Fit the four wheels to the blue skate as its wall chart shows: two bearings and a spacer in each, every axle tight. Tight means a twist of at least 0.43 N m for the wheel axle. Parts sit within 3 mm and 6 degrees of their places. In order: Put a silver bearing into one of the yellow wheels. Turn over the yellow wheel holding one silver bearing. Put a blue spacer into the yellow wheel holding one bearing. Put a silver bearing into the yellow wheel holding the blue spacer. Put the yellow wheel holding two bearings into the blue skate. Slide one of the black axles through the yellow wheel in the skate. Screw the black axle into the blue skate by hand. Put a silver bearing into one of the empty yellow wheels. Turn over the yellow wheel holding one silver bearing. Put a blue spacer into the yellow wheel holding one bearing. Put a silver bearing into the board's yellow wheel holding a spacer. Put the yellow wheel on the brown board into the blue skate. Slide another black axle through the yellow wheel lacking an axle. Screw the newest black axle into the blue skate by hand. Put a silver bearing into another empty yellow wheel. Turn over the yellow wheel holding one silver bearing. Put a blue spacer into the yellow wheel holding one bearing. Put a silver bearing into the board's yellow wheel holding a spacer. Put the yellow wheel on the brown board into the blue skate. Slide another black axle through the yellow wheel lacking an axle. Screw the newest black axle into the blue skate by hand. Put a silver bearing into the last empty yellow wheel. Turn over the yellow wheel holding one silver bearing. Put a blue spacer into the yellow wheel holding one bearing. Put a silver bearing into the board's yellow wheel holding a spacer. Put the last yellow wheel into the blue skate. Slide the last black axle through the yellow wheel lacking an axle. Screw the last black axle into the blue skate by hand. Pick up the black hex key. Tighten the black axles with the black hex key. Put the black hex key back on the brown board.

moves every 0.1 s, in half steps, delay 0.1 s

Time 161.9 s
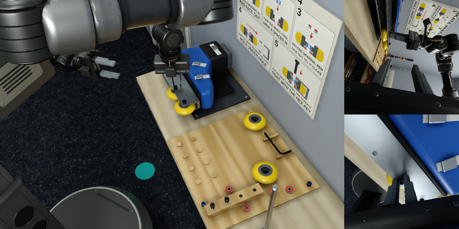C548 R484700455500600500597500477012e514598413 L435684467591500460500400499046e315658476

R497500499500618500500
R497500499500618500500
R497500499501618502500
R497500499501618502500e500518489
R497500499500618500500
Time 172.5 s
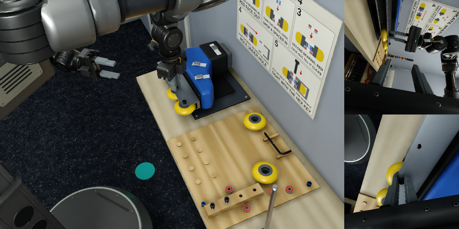C548 R484700455500600500551500586013e513590418 L435684467591500460500400499046e315658475

R500500500500550500500
R500500500500594500500
R499500498500616500500
R499500498500618500500
R499500498500618500500
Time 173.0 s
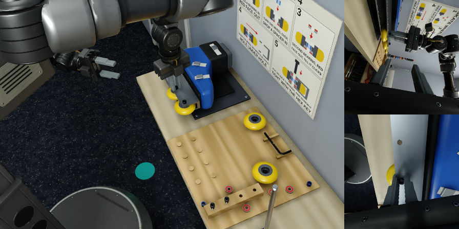C548 R484700455501600500591499542012e513594415 L435684467591500460500400499046e315658475

R499500498500618500500
R499500498501616502500
R497500499500618500500e501518488
R497500499500618500500
R497500499500618500500
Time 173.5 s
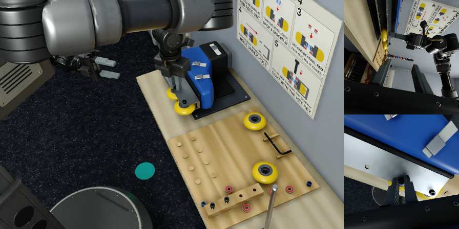C548 R484700455500600500578500437012e514601411 L435684467591500460500400499046e315658476

R497500499500618500500
R497500499501618502500
R497500499501618502500e498516490
R497500499500620500500
R497500499500618500500e498502501
